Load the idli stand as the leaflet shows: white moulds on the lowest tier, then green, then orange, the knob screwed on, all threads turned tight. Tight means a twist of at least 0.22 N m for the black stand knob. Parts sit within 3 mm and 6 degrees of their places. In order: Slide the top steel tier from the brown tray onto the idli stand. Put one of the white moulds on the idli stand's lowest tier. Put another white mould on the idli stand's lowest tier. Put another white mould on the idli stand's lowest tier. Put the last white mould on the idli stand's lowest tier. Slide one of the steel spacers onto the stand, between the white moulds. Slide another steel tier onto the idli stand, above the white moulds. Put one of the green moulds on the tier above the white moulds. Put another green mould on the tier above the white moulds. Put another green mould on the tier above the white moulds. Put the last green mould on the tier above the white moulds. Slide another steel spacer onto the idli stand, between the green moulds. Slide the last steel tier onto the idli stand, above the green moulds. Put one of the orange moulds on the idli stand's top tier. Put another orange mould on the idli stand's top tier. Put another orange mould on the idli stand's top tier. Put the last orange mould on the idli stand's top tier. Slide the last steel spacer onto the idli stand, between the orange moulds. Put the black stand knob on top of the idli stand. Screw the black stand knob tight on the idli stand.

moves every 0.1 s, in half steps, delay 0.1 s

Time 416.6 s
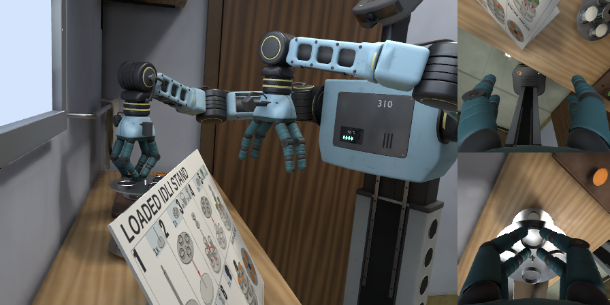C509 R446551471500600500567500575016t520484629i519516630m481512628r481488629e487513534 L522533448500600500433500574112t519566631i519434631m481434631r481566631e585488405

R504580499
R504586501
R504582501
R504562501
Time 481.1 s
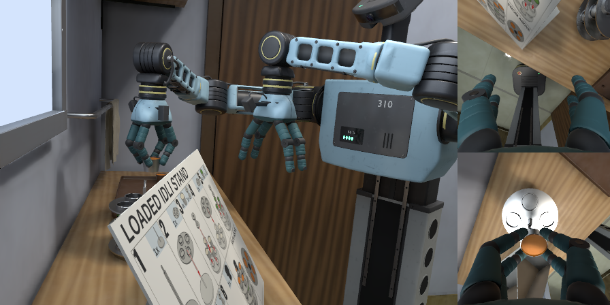C509 R456540459501600500571499570016t519484630i519517630m481518630r481483630e487505526 L522533448500600500433500574112t519566631i519434631m481434631r481566631e585488405

R449564465
R447582488
R460578500
R476560507
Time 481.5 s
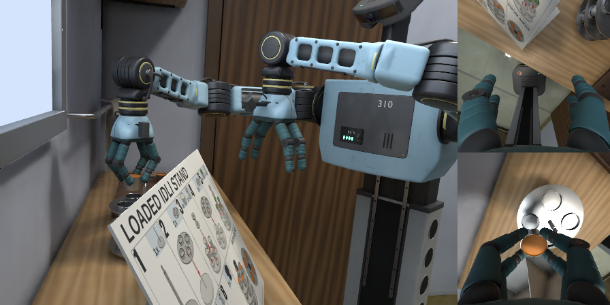C509 R448551454501600501572499570016t519484630i519517630m481518630r481483630e489506518 L522533448500600500433500574112t519566631i519434631m481434631r481566631e585488405

R492534506
hold
hold
hold
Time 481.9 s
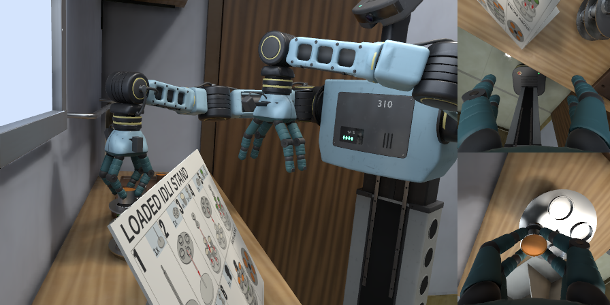C509 R446557455500600500572500570016t519484630i519517630m481518630r481483630e489509517 L522533448500600500433500574112t519566631i519434631m481434631r481566631e585488405

hold
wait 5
R506500502
hold
R504498501
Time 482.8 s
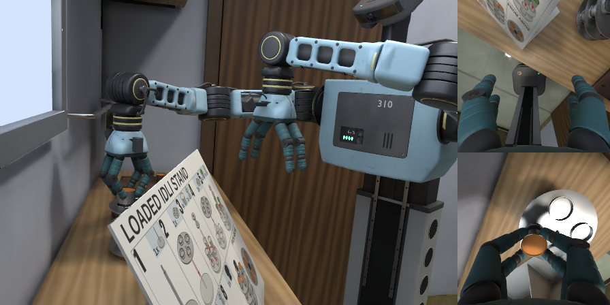C509 R446557455500600500571500570016t519484630i519517630m481518630r481483630e489510518 L522533448500600500433500574112t519566631i519434631m481434631r481566631e585488405

hold
hold
R504504501
R503512503
R503516503
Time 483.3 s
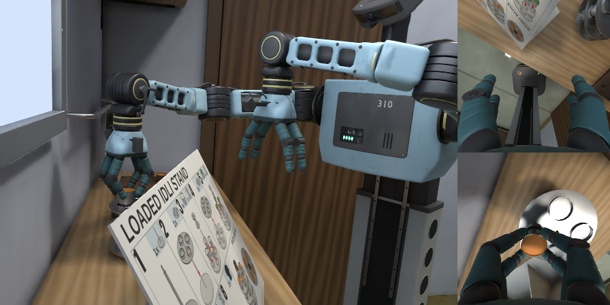C509 R446557455500600500572500570016t519484630i519517630m481518630r481483630e489510518 L522533448500600500433500574112t519566631i519434631m481434631r481566631e585488405

R503516503t500505498i501491497m501491497r501510496
R504512501t500502499i500497499m500497499r500504499
Rt500499500i500501500m500501500r500499500
Rt500497500i500503500m500503500r500497500
